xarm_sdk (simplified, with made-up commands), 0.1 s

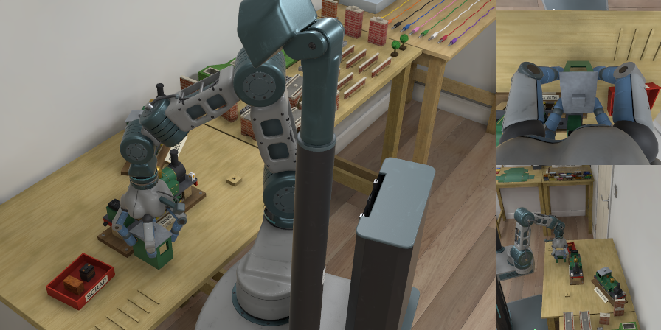R 367 -61 75, 0 0 -100, 87 49 0, 68, tips 0 -43 157, 44 0 157, 0 44 157, -43 0 157. Base. Camera -258 888 1121, 30 -74 -60, -93 -37 -1
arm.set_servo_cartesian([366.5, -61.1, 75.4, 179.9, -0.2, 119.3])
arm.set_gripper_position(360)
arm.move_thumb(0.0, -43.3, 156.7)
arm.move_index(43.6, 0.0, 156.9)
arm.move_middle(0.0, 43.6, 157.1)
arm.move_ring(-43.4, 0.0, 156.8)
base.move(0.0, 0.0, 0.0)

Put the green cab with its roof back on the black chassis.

arm.set_servo_cartesian([370.8, -63.8, 109.3, 180.0, -0.2, 119.3])
arm.set_gripper_position(282)
arm.move_thumb(0.0, -30.7, 153.3)
arm.move_index(23.1, 0.0, 151.3)
arm.move_middle(0.0, 23.0, 151.5)
arm.move_ring(-23.8, 0.0, 151.4)
base.move(-0.1, 0.0, 0.0)
